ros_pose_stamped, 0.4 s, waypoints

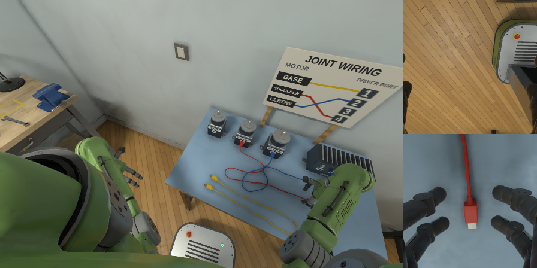R 403 -407 40, 0 0 -100, 97 -25 0, 46, tips 18 -31 147, 18 31 146, -18 31 146, -18 -31 147. L 254 431 86, 0 0 -100, 0 -100 0, 126, tips 18 74 147, 18 -74 147, -18 -74 147, -18 74 147. Base. Camera 103 19 772, 57 16 -81, 26 -96 0
right_pose: {position: {x: 0.4026, y: -0.4066, z: 0.0405}, orientation: {x: 0.791, y: 0.611, z: 0.000, w: 0.000}}
right_gripper: {position: 0.0461}
right_thumb: {thumb_x: 0.0182, thumb_y: -0.0312, thumb_z: 0.1466}
right_index: {index_x: 0.0184, index_y: 0.0309, index_z: 0.1463}
right_middle: {middle_x: -0.0184, middle_y: 0.0314, middle_z: 0.1464}
right_ring: {ring_x: -0.0184, ring_y: -0.0314, ring_z: 0.1466}
left_pose: {position: {x: 0.2539, y: 0.4308, z: 0.0856}, orientation: {x: 1.000, y: 0.000, z: -0.001, w: 0.000}}
left_gripper: {position: 0.1261}
left_thumb: {thumb_x: 0.0184, thumb_y: 0.0740, thumb_z: 0.1466}
left_index: {index_x: 0.0184, index_y: -0.0741, index_z: 0.1465}
left_middle: {middle_x: -0.0184, middle_y: -0.0741, middle_z: 0.1465}
left_ring: {ring_x: -0.0184, ring_y: 0.0741, ring_z: 0.1465}
base: {forward: 0.0000, left: 0.0000, turn_left: 0.000}

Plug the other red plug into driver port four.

right_pose: {position: {x: 0.4027, y: -0.4034, z: 0.0311}, orientation: {x: 0.780, y: 0.625, z: 0.000, w: 0.001}}
right_gripper: {position: 0.0295}
right_thumb: {thumb_x: 0.0182, thumb_y: -0.0202, thumb_z: 0.1466}
right_index: {index_x: 0.0184, index_y: 0.0199, index_z: 0.1463}
right_middle: {middle_x: -0.0184, middle_y: 0.0204, middle_z: 0.1464}
right_ring: {ring_x: -0.0184, ring_y: -0.0204, ring_z: 0.1466}
left_pose: {position: {x: 0.2539, y: 0.4310, z: 0.0855}, orientation: {x: 1.000, y: 0.000, z: -0.001, w: 0.000}}
base: {forward: 0.0001, left: 0.0000, turn_left: 0.000}
